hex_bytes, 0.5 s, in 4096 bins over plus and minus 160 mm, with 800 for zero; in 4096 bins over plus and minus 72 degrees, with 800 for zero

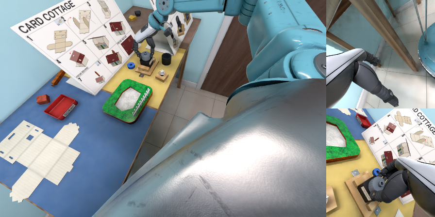R -87 379 499, 1 100 0, -100 1 0, 37, tips 16 20 124, 21 72 125, 4 72 125. L -247 728 -308, 0 100 0, 41 0 -91, 96, tips 15 12 123, 21 -106 124, 4 -106 125. Base. Camera 1235, 0 89 47, 100 0 0

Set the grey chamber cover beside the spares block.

80A8007C57FB7F9673C52800800800800800800800800800800800800800800800000800800800800800800800800800800800800
